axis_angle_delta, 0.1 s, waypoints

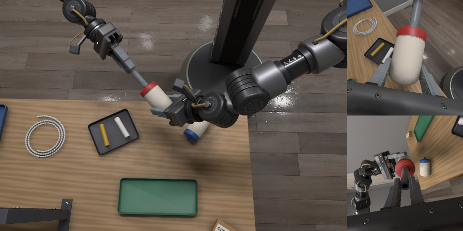R 468 -365 219, 56 77 -31, 0 -37 -93, 17. L 548 -255 172, -21 -72 -66, -83 49 -28, 54. Camera 828 -168 903, -33 -6 -94, -18 98 0

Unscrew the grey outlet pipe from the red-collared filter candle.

right position: 0.1 0.0 0.0; rotation: -0.58 -0.76 0.30 15.1; gripper: 0.0
left position: 0.0 -0.1 0.1; rotation: -0.57 0.74 0.36 0.6; gripper: 4.5
